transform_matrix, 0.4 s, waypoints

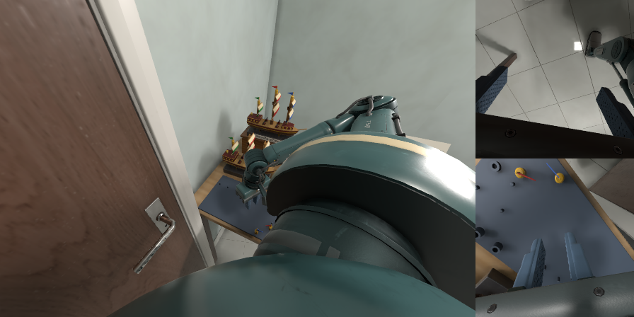R 264 -348 108, 0 -1 -100, 25 97 -1, 26. L 76 426 76, -1 1 -100, -1 -100 -1, 110. Base. Head -49 41. Camera 85 -63 622, 49 -57 -66, -75 -66 0
right matrix: -0.969 0.246 0.000 0.264 0.246 0.969 -0.005 -0.348 -0.001 -0.005 -1.000 0.108; gripper: 0.026
left matrix: 1.000 -0.008 -0.011 0.076 -0.008 -1.000 0.015 0.426 -0.011 -0.015 -1.000 0.076; gripper: 0.110
base: 0.000 0.000 0.000
head: -0.854 0.722

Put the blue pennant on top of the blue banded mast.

right matrix: -0.973 -0.230 -0.003 0.208 -0.230 0.973 0.004 -0.311 0.002 0.005 -1.000 0.063
